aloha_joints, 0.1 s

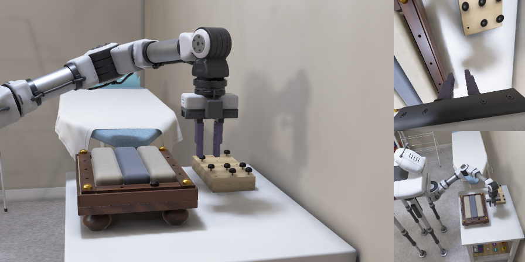R joints -29 108 81 90 72 98 26, 742 -169 122, 0 -1 -100, 100 0 0, 26. Torso joints 487. Base. Camera 464 -1185 384, 24 95 -20, 97 -24 2
[-0.508, 1.880, 1.417, 1.571, 1.251, 1.713, 0.460, 0.23, 0.487, 0.000, 0.000, 0.000]

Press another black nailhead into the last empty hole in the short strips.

[-0.517, 1.847, 1.455, 1.458, 1.304, 1.708, 0.596, 0.23, 0.487, 0.000, 0.000, 0.000]
